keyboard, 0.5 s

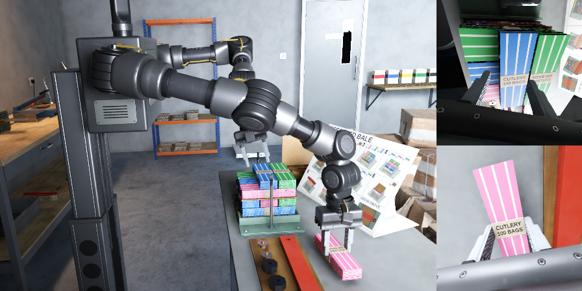R 301 533 843, 0 100 0, -99 0 -13, 50. L 126 395 1196, 23 96 -18, 96 -25 -12, 62. Base. Camera 583, -1 27 96, 100 3 0

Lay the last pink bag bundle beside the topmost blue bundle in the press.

R> a35 r84 w50 e1 x5 L> a20 r2 w99 k18 e24 l23
